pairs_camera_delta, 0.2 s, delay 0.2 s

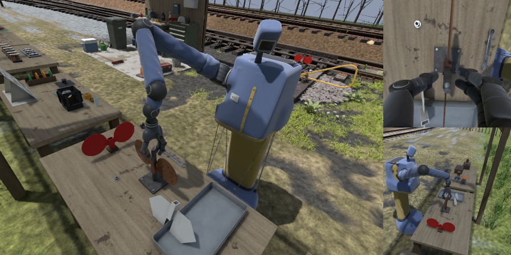R -203 138 1066, -6 82 57, 68 -38 63, 38, tips 0 -31 177, 15 29 178, -15 30 178. Base. Camera 945, 6 -82 -56

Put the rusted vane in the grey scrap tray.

position x=-1 y=+16 z=+11 rotation rx=-0.3 ry=+0.0 rz=+0.1 grip=-1 thumb thumb_x=+0 thumb_y=+0 thumb_z=-1 index index_x=+0 index_y=+0 index_z=+0 middle middle_x=+0 middle_y=+0 middle_z=+0 | base forward=+0 left=+0 turn_left=+0.0
